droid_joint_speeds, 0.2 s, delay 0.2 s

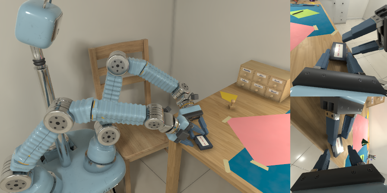R joints -67 51 -16 67 20 30 66, 440 399 44, 32 72 -62, 25 56 79, 57. L joints 69 -10 14 117 65 61 58, 422 447 25, 83 -32 -45, -40 -91 -10, 53. Torso joints 248. Camera 855 -192 656, -67 54 -52, 63 78 0

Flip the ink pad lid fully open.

[-0.02, 0.13, -0.05, -0.18, -0.01, 0.06, 0.09, 0.39, 0.00, 0.00, 0.00, 0.00, 0.00, 0.00, 0.00, 0.54, -0.001]
